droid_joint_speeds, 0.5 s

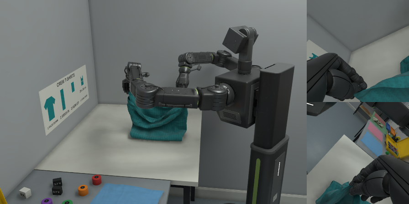R joints 100 23 -85 105 123 -67 -38, 371 55 247, 2 -2 -100, -47 88 -2, 0, tips 13 36 105, 19 45 106, 3 40 106, -10 38 102, -24 40 92. L joints 96 53 -84 90 83 -59 15, 623 227 247, 9 -4 -99, -90 41 -10, 0, tips 10 -43 102, 18 -39 104, 2 -43 108, -11 -38 102, -23 -40 92. Torso joints 652. Base. Camera -613 1293 775, 66 -67 -34, -72 -70 -3

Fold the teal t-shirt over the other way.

[0.16, -0.30, 0.00, 0.05, -0.02, 0.12, 0.32, 1.00, 0.000, 0.000, 0.000, 0.000, 0.000, 0.000, 0.000, 0.000, 0.000, 0.000, 0.000, 0.000, 0.000, 0.000, 0.000, 0.05, 0.30, 0.03, 0.13, 0.02, -0.10, 0.02, 0.99, 0.000, 0.000, 0.000, 0.000, 0.000, 0.000, 0.000, 0.000, 0.000, 0.000, 0.000, 0.000, 0.000, 0.000, 0.000, 0.003, 0.000, 0.000, 0.000]
